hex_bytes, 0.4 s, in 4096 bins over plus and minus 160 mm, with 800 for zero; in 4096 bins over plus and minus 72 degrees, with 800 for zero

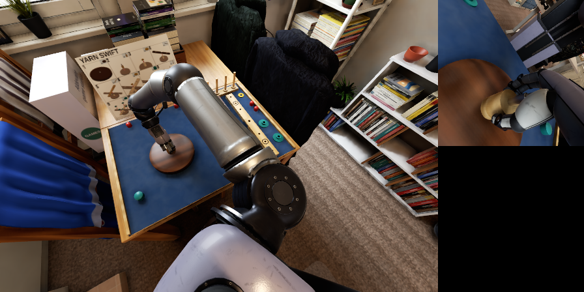R -213 583 346, 0 100 -1, 61 0 -79, 34, tips 12 15 105, 20 62 106, 5 62 105, -8 34 55. Base. Head -52 59. Camera 664, 0 86 51, 100 0 0

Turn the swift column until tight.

8017FE7FD805808B04C998168F77C77F27A77E48007AE7E48008007ED800800800800800
